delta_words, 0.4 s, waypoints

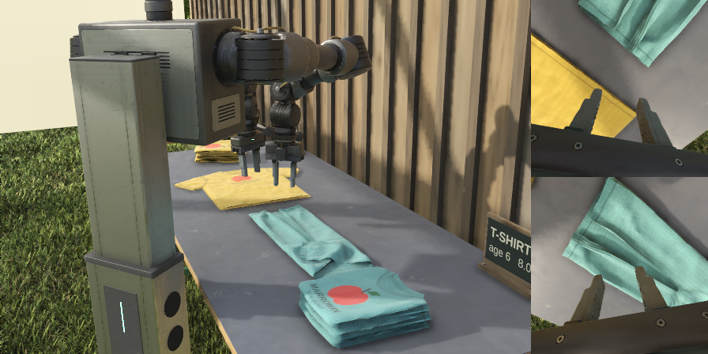R 40 539 1703, -4 100 -6, 94 2 -33, 42. L -66 533 1825, 6 100 -3, -69 2 -72, 47. Base. Camera 673, -1 29 96, 100 3 0

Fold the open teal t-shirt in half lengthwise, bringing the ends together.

R right 30 down 24 away 45 tipnear 3 cw 19 tipleft 1 L right 7 down 28 near 27 tipnear 2 ccw 25 tipright 3 close 3 B500500500
